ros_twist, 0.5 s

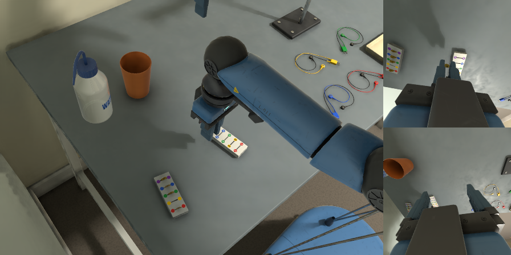R 657 45 223, 0 0 -100, 0 -100 0, 94. L 490 209 54, 0 0 -100, 4 -100 0, 13. Camera 228 581 707, 37 -43 -82, -69 -72 7

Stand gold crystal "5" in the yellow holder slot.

right_twist: {linear: {x: 0.000, y: 0.000, z: 0.000}, angular: {x: 0.00, y: 0.00, z: 0.00}}
right_gripper: {position: 0.094}
left_twist: {linear: {x: -0.074, y: 0.202, z: 0.010}, angular: {x: 0.00, y: 0.00, z: -0.36}}
left_gripper: {position: 0.011}
